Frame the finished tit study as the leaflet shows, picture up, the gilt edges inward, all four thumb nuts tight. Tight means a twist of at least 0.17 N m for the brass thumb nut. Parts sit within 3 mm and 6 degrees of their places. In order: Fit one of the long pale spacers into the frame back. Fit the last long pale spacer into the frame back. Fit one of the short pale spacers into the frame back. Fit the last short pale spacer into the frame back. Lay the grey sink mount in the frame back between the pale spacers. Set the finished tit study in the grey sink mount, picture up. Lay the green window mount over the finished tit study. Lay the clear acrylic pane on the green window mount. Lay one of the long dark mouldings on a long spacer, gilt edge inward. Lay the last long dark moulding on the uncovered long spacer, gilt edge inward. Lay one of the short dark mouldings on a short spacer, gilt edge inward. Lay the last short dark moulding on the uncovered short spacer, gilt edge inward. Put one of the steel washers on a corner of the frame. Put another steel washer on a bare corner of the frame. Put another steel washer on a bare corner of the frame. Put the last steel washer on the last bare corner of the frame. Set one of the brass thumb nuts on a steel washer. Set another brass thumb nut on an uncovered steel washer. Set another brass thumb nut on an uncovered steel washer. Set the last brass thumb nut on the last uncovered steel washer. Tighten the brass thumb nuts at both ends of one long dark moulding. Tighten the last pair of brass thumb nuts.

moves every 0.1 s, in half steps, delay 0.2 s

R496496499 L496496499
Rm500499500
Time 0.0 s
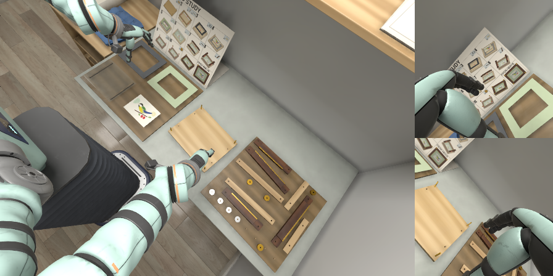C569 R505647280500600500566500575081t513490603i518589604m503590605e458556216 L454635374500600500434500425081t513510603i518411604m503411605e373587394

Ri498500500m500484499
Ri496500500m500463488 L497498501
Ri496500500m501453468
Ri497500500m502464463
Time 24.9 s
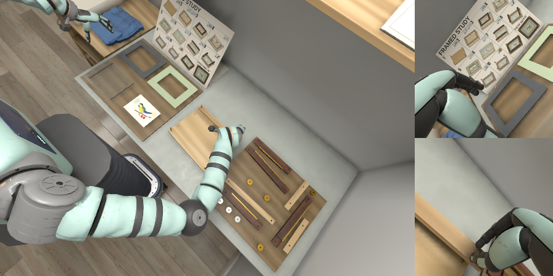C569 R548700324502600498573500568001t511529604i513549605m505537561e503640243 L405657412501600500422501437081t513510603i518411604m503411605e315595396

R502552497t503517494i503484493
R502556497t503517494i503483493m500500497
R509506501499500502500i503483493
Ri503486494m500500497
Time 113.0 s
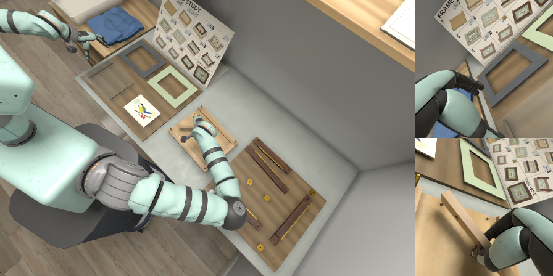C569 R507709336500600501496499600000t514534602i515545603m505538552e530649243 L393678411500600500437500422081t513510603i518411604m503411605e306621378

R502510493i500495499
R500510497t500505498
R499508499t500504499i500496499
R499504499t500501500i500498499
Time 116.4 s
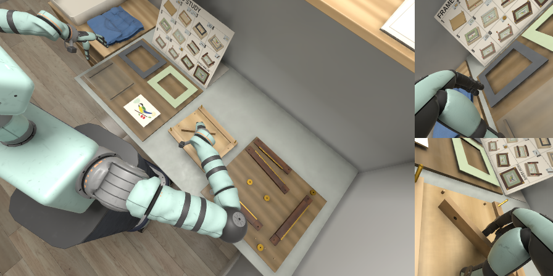C569 R508708328500600500505500600035t513506605i513572605m505537562e529645237 L393678411500600500437500422081t513510603i518411604m503411605e306621378

R498498486
R498498486
hold
Rt500502500i500496500
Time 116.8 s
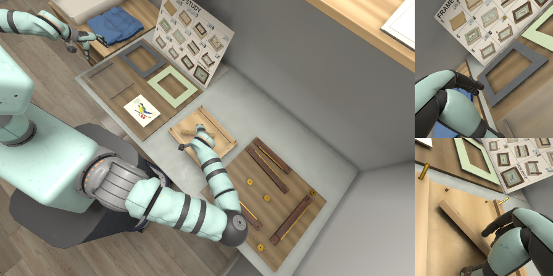C569 R508708326500600500505500600035t513506605i513572605m505537562e529643235 L393678411500600500437500422081t513510603i518411604m503411605e306621378

R500494506t500504500i500495500
R500490514t500504500
R499490520t500501500i500499500
R499490517t500504500i500495500m500500499
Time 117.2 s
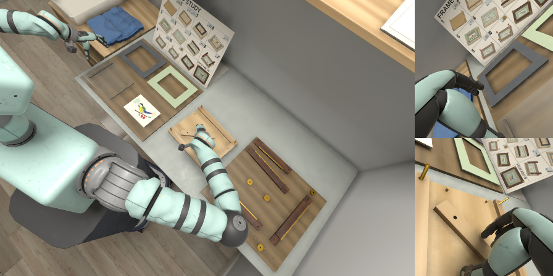C569 R508708327500600500505500600030t513509605i513567605m505537562e529644236 L393678411500600500437500422081t513510603i518411604m503411605e306621378

R498492510t500501500i500499500m500499500
Rt500503500i500497500
Rt500501500i500502500m500500501
hold
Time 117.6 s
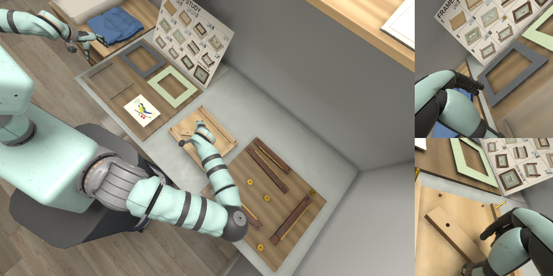C569 R508707330500600500505500600026t513512605i513565605m505536562e530645238 L393678411500600500437500422081t513510603i518411604m503411605e306621378

R500498500t500502500i500499500
R500504503501504499500t500503500i500496500m500500499
R497512506501506499500t500507499i500492499m500500498
R496514504500506500500t500501500i500499500m500500499
R497512503m500500501
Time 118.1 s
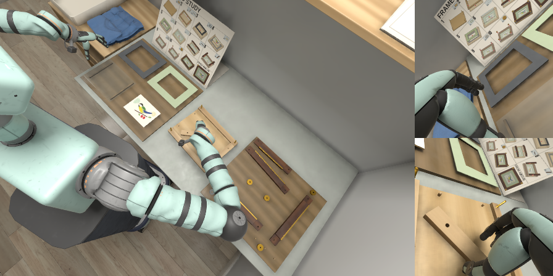C569 R508708331501600500507500600022t513515604i513562605m505537562e529647239 L393678411500600500437500422081t513510603i518411604m503411605e306621378

R499512501m500500501
R499510499t500499500
hold
hold
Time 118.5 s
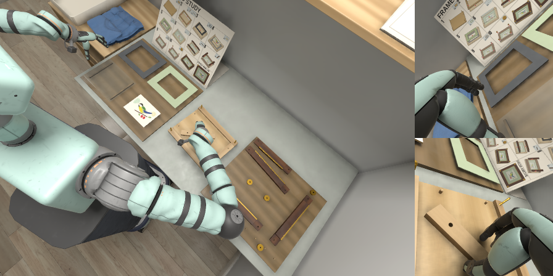C569 R508712331500600500508500600022t513515605i513563605m505537562e528651239 L393678411500600500437500422081t513510603i518411604m503411605e306621378

Rt500503500i500498500
Rt500505500i500496500
Rt500505500i500496500
Rt500505500i500496500
Rt500504500i500496500
Rt500504500i500496500
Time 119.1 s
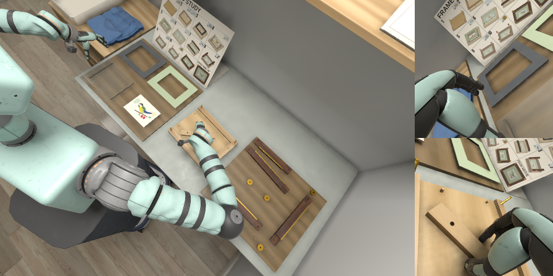C569 R508712331500600500508500600016t513519604i513560605m505537562e528651239 L393678411500600500437500422081t513510603i518411604m503411605e306621378

Rt500504500i500496500
Rt500502500i500498500
Rt500504499i500496499
Rt500508498i501492498m500500498
Rt501512497i502489497m500500497
hold
R499498499t501512497i501488497m500500497
